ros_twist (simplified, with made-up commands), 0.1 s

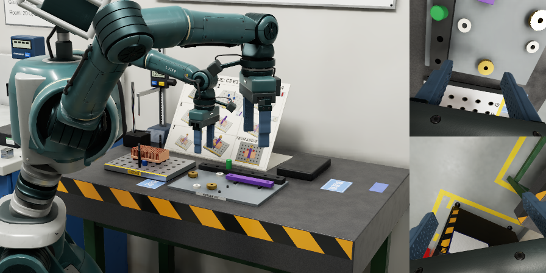R 411 -304 322, 0 0 -100, 0 100 0, 110. L 419 325 108, -1 0 -100, -65 -76 1, 63. Base. Camera 88 -1490 659, 17 95 -27, 98 -18 0

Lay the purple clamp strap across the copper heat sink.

right_twist: {linear: {x: 0.000, y: 0.000, z: 0.000}, angular: {x: 0.00, y: 0.00, z: 0.00}}
right_gripper: {position: 0.110}
left_twist: {linear: {x: 0.189, y: -0.143, z: 0.004}, angular: {x: 0.00, y: 0.00, z: 0.00}}
left_gripper: {position: 0.063}
cmd_vel: {linear: {x: 0.000, y: 0.000}, angular: {z: 0.00}}
